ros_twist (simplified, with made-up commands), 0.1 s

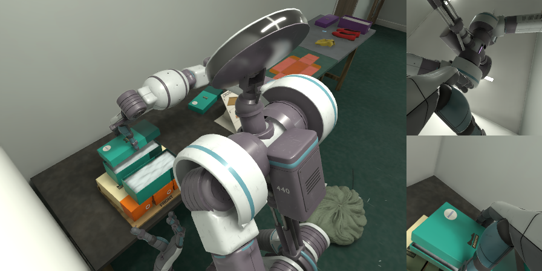R 627 118 260, -11 -8 -99, 99 1 -11, 104, tips 26 -1 155, 30 124 154, 5 123 155. L 215 307 304, 56 16 82, 60 61 -52, 119, tips 21 14 152, 30 -130 154, 6 -130 154. Base. Camera -184 508 1100, 49 -52 -70, -73 -69 0

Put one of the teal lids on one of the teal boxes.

right_twist: {linear: {x: 0.001, y: 0.010, z: -0.025}, angular: {x: 0.00, y: 0.00, z: 0.00}}
right_gripper: {position: 0.089}
right_thumb: {thumb_x: 0.000, thumb_y: 0.000, thumb_z: 0.000}
right_index: {index_x: 0.000, index_y: 0.000, index_z: 0.000}
right_middle: {middle_x: 0.000, middle_y: 0.000, middle_z: 0.000}
left_twist: {linear: {x: 0.000, y: 0.000, z: 0.000}, angular: {x: 0.00, y: 0.00, z: 0.00}}
left_gripper: {position: 0.119}
left_thumb: {thumb_x: 0.000, thumb_y: 0.000, thumb_z: 0.000}
left_index: {index_x: 0.000, index_y: 0.000, index_z: 0.000}
left_middle: {middle_x: 0.000, middle_y: 0.000, middle_z: 0.000}
cmd_vel: {linear: {x: 0.000, y: 0.000}, angular: {z: 0.00}}
